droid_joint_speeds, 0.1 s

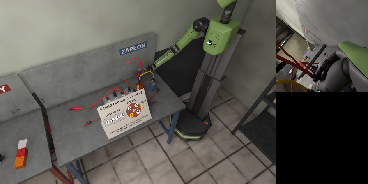R joints 4 28 47 34 115, 544 -412 170, 84 54 -8, 55 -84 1, 10, tips 15 32 124, 23 57 125, 6 57 125, -10 43 56. Torso joints 937. Base. Camera 1348 534 1348, -43 -51 -75, -76 65 -1

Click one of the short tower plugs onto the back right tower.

[0.02, 0.02, -0.02, 0.01, 0.02, 1.00, 0.000, 0.000, 0.000, 0.000, 0.000, 0.000, 0.000, 0.000, 0.000, 0.000, 0.000, 0.000, 0.000, 0.000, 0.000, 0.00]
